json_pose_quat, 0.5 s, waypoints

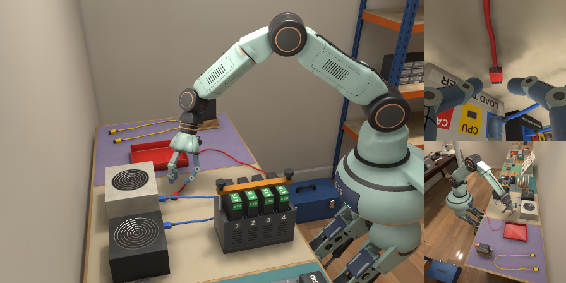R 590 -98 59, 29 34 -89, -38 90 22, 43, tips 0 -25 147, 21 12 147, -35 20 147. Base. Camera 688 898 757, -18 -85 -49, -98 22 -2
{"arm": {"position": [0.590, -0.098, 0.059], "rotation": [0.179, -0.168, 0.958, 0.147], "gripper": 0.043, "thumb": [0.000, -0.025, 0.147], "index": [0.021, 0.012, 0.147], "middle": [-0.035, 0.020, 0.147]}, "base": [0.000, 0.000, 0.000]}

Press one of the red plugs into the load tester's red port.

{"arm": {"position": [0.607, -0.076, 0.024], "rotation": [0.177, -0.205, 0.950, 0.153], "gripper": 0.044, "index": [0.020, 0.012, 0.147]}}
